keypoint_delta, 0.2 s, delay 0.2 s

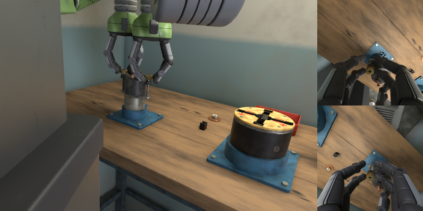R -14 137 599, 0 100 0, -100 0 -9, 17, tips 18 -17 146, 18 16 147, -18 18 147, -18 -18 147. L -89 137 682, 0 100 0, 100 0 10, 17, tips 18 16 146, 18 -17 146, -18 -18 146, -18 18 147. Camera 274, 2 34 94, 100 -7 0

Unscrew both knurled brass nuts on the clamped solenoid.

R507500503480500505518500494t500508497i500486494m500486495r500514495 L493501498481499505519499495t500491497i500513495m500513495r500486495
